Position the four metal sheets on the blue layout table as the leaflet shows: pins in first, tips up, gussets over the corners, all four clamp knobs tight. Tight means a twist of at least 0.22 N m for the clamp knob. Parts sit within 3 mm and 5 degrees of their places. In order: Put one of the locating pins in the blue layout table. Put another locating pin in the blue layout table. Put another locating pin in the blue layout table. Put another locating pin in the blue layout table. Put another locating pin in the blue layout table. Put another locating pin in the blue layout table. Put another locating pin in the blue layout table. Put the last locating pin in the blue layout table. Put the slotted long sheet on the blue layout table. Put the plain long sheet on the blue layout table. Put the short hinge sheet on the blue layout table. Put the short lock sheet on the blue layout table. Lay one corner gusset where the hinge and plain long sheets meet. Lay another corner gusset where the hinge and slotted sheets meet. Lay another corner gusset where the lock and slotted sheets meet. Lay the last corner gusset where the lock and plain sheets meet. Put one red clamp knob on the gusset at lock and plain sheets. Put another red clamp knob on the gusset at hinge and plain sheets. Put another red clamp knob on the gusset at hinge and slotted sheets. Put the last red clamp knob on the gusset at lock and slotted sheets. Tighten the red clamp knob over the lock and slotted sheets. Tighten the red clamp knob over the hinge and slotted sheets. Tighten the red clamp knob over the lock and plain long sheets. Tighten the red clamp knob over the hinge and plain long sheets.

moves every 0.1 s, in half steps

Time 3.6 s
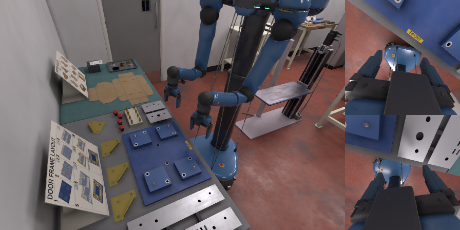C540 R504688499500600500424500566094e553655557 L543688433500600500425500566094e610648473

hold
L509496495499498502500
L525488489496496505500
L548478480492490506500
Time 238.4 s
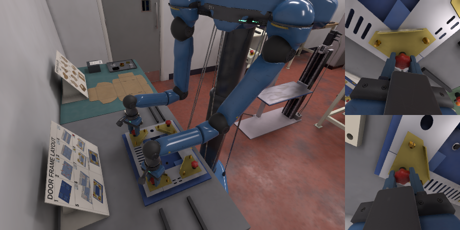C540 R449704443500600499584500445033e516655485 L483704365500600500577500436033e556640400

R500500500500558500500 L500498500500558500500
R500500500500496500500 L500498500500498500500
R500500500500440500500 L500500500500440500500
R500500500500406500500 L500500500501406498500
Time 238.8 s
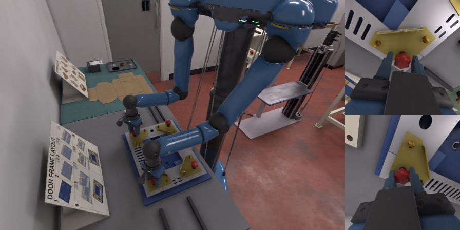C540 R449704443500600499591500459033e516655485 L483704365500600500586500449046e555640399

R500500500500390500500 L502500501501390498500
R500500500500386500500 L502500501500386500500
R500500500500386500500 L502500501500386500500
R500498500500386500500 L500500500500386500500
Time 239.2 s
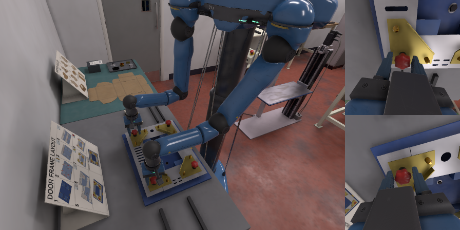C540 R449704443500600500590500544046e516655485 L483704365500600500594500533046e556640399

R502498501500384500500 L500500500500384500500
R500500500499384502500 L500500500500384500500
R500500500499386502500 L500498500500386500500
R500500500500386500500 L500498500501386498500
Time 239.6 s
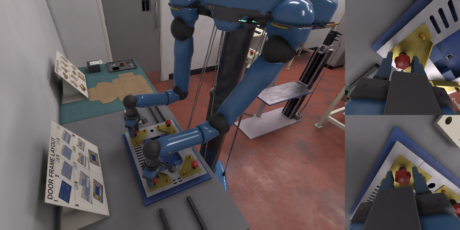C540 R449704443500600499523501597046e516655485 L483704365500600500534500594046e556640400

R500500500500384500500 L500500500501386498500
R500498500500384500500 L500500500500386500500
R502498501500386500500 L500500500500384500500
R502500501500386500500 L502500501500384500500
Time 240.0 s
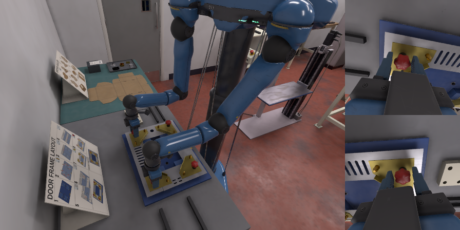C540 R449704443501600499439501579046e516655485 L483704365500600500448500586046e555640399

R500500500502386501500 L500498500500386500500
R500500500500386503500 L500500500500386500500
R500500500500384500500 L500500500500384500500
R500500500500384500500 L502500501500386500500
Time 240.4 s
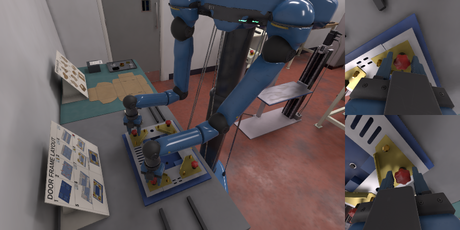C540 R449704443500600500400500503046e516655485 L483704365500600500401500514046e555640399

R500498500500386500500 L500498500500386500500
R502498501500386500500 L500498500500384500500
R500498500500386500500 L500500500500386500500
R500500500500386500500 L500500500500386500500
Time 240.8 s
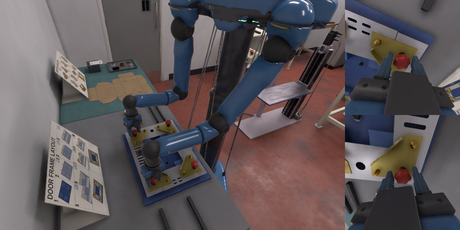C540 R449704443500600500434500425046e516655485 L483704365500600500426500433046e555639399

R500500500499384502500 L500498500500384500500
R500500500499384502500 L502500501500384500500
R500500500500390500481 L503500500500390500481
R500500500500410500500 L500500500500410500500
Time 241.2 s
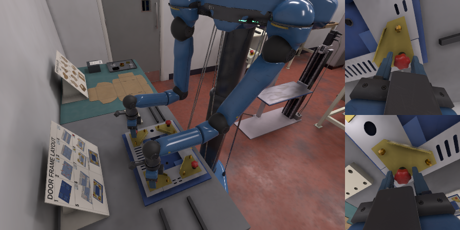C540 R449704443500600500513500401046e516655485 L484704365500600500502500400046e555640399

R500498500500436500500 L500500500500436500500
R502498501500466500500 L500498500500466500500
hold
hold
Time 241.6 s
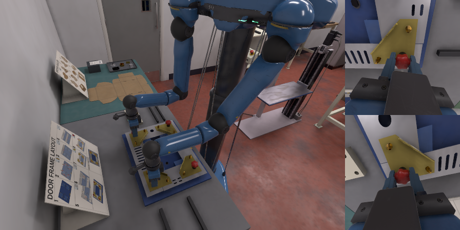C540 R449704443500600500535500406033e516655485 L483704365500600501524500403033e555640399

hold
hold
R502500501500536500500 L501498498500538500500
R503500500500576500500 L501498498500576500500
R503500500500598500500 L501498498499598502500
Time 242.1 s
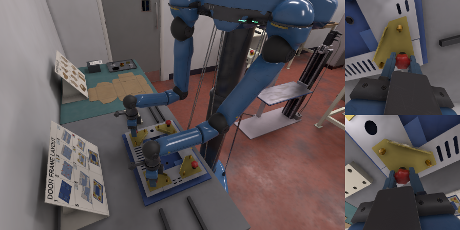C540 R449704443500600500497500400033e516655485 L483704365500600500487500401033e555639399

R502500501500608500500 L501498498499612502500
R502500501500614500500 L501498498500616500500
R503500500500616500500 L501498498500614500500
R503500500501614498500 L501498498500614500500
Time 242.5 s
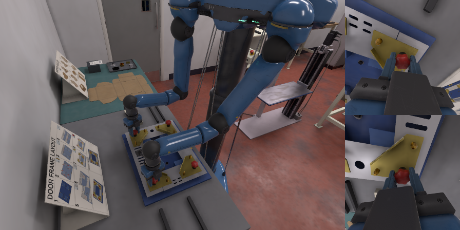C540 R449704443500600500422500438033e516655485 L484704365500600500415500447033e555640400

R503500500498614499500 L501498498500616500500
R503500500500614500500 L500498497500616500500
R503500500501616498500 L500498497500614500500
R503500500500616497500 L500498497500614500500
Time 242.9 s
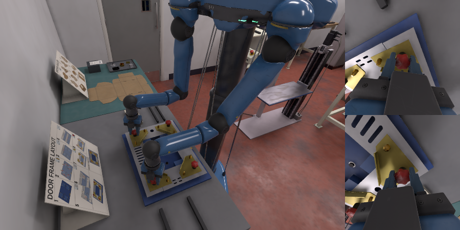C540 R449704443500600500402500521033e516655485 L484704365501600500405500532033e555640400

R503500500498614499500 L500498497500616500500
R503500500500614497500 L500498497502616501500
R503500500500616497500 L500498497502614501500
R503500500500616497500 L500498497500614503500
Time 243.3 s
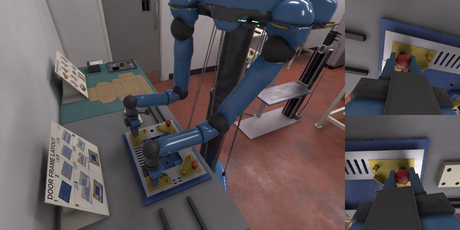C540 R449704443500600500455500589033e516655485 L484704365501600500465500594033e555639399

R503500500498614499500 L500498497500616503500
R503500500498614499500 L500498497502616501500
R503500500498616499500 L500498497500614500500
R503500500498616499500 L498498499500614500500
